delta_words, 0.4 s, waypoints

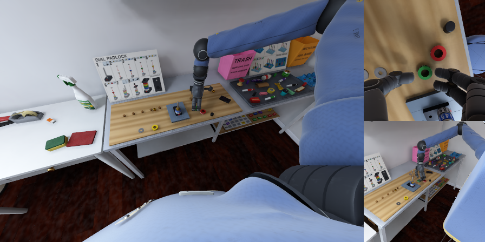R 95 596 592, -1 100 -1, -11 -1 -99, 41, tips 0 -33 159, 15 31 160, -15 31 160. Base. Camera 637, 0 79 61, 100 0 0

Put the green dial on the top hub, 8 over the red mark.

R left 1 down 30t500500500i500499500m500500500
